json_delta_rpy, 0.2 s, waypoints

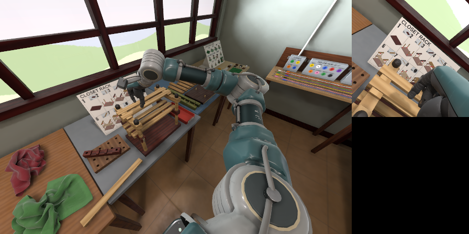R 548 -224 339, 6 2 -100, 99 14 6, 21, tips 15 22 124, 15 73 125, 7 43 74, -10 40 66, -22 39 59. Base. Camera 113 -60 670, 53 -48 -70, -67 -74 0

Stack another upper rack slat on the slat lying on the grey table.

{"arm": {"position": {"x": 29.6, "y": -45.7, "z": -5.8}, "rotation": {"roll": -0.3, "pitch": -0.3, "yaw": -1.2}, "grip": 0.23, "thumb": {"thumb_x": 0.1, "thumb_y": -0.2, "thumb_z": 0.0}, "index": {"index_x": -0.1, "index_y": 0.1, "index_z": 0.0}, "middle": {"middle_x": 0.0, "middle_y": 0.6, "middle_z": -0.5}, "ring": {"ring_x": 0.0, "ring_y": 0.3, "ring_z": -0.2}, "little": {"little_x": 0.2, "little_y": 0.0, "little_z": 0.1}}, "base": {"forward": 0.0, "left": 0.1, "turn_left": 0.0}}
